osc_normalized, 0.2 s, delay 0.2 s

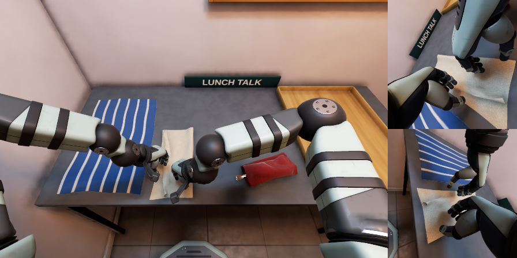R 354 42 66, -17 -1 -99, 81 57 -15, 30, tips 13 18 104, 17 61 105, 4 61 105, -11 61 102. L 406 117 65, -16 0 -99, -87 47 15, 30, tips 13 -18 104, 17 -61 105, 3 -60 106, -10 -61 102. Base. Head 0 53. Camera 127 1 652, 61 0 -80, 0 -100 0

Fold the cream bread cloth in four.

[0.006, -0.051, -0.002, -0.005, 0.018, -0.100, 0.23, 0.000, 0.000, 0.000, 0.000, 0.000, 0.000, 0.000, 0.000, 0.000, 0.000, 0.000, 0.000, -0.087, -0.013, -0.004, 0.009, 0.019, 0.065, 0.24, 0.000, 0.000, 0.000, 0.000, 0.000, 0.000, 0.000, 0.000, 0.000, 0.000, 0.000, 0.000, 0.000, 0.000, 0.000, 0.000, 0.000]
